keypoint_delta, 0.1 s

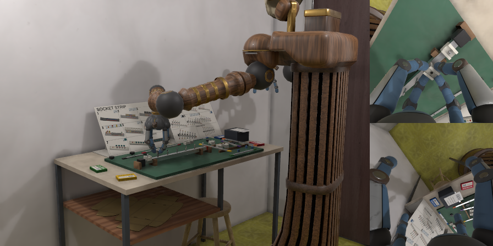R 516 255 2757, 0 100 0, -54 0 -84, 195, tips 0 -110 179, 109 0 179, 0 109 179, -109 0 179. L -136 482 1987, -1 100 0, -75 -1 -66, 23, tips 0 22 178, 23 1 178, 0 -21 177, -23 0 178. Base. Camera 573, 0 17 98, 100 0 0

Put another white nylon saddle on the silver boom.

R500500500500500500500500500 L500505500511501510488501490t500490495i482502490m500511494r516501492 B500500500
